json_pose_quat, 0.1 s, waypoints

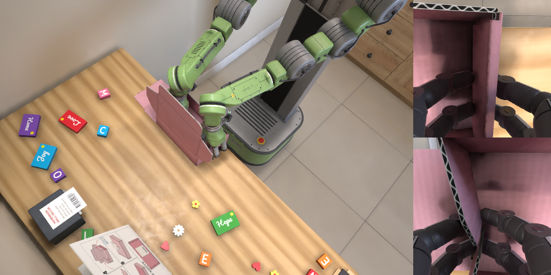R 655 -98 17, 1 -8 -100, 0 100 -8, 0, tips 19 -9 146, 18 5 145, -18 3 144, -18 -11 145. L 658 113 33, 1 20 -98, 3 98 20, 7, tips 18 8 145, 18 -16 143, -18 -13 143, -18 8 144. Base. Camera 1129 355 1140, -40 -24 -89, -70 70 13
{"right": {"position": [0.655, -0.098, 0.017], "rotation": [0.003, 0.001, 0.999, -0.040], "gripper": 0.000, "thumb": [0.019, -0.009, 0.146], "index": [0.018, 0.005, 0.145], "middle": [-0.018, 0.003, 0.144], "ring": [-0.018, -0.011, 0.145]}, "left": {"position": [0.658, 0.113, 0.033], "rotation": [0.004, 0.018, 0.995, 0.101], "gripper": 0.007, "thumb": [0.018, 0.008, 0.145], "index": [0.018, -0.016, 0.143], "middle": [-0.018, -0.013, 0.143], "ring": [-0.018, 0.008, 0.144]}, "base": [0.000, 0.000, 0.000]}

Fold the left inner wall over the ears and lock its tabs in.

{"right": {"position": [0.654, -0.098, 0.013], "rotation": [-0.003, -0.005, 0.999, -0.036], "thumb": [0.019, 0.005, 0.140], "index": [0.018, -0.015, 0.134], "middle": [-0.018, -0.009, 0.139], "ring": [-0.018, 0.006, 0.138]}, "left": {"position": [0.656, 0.112, 0.025], "rotation": [0.000, 0.016, 0.995, 0.100], "gripper": 0.005, "thumb": [0.018, 0.003, 0.143], "index": [0.018, -0.019, 0.144], "middle": [-0.018, -0.011, 0.143], "ring": [-0.018, 0.003, 0.142]}, "base": [0.000, 0.000, 0.001]}
